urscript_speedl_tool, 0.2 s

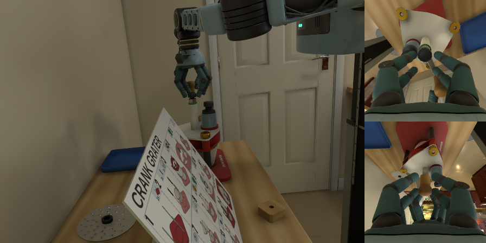R 14 144 981, 0 85 -53, 100 0 -1, 23, tips 19 -20 131, 19 20 131, -19 20 131, -19 -21 131. L 21 158 892, 0 100 0, -90 0 43, 32, tips 18 24 131, 19 -24 131, -19 -24 131, -19 24 131. Base. Camera 414, -3 27 96, 99 10 0

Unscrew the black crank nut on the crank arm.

speedl(in_tool([0.000, 0.000, 0.000, 0.00, 0.00, 0.00]), a=5) # right
rq_move(202) # right
set_thumb([0.000, 0.000, 0.000]) # right
set_index([0.000, 0.000, 0.000]) # right
set_middle([0.000, 0.000, 0.000]) # right
set_ring([0.000, 0.005, -0.004]) # right
speedl(in_tool([0.009, -0.039, -0.002, 0.00, 0.01, 2.14]), a=5) # left
rq_move(182) # left
set_thumb([0.000, 0.000, 0.000]) # left
set_index([0.000, 0.000, 0.000]) # left
set_middle([0.000, 0.000, 0.000]) # left
set_ring([0.000, 0.000, 0.000]) # left
set_base([0.000, 0.000, 0.00])
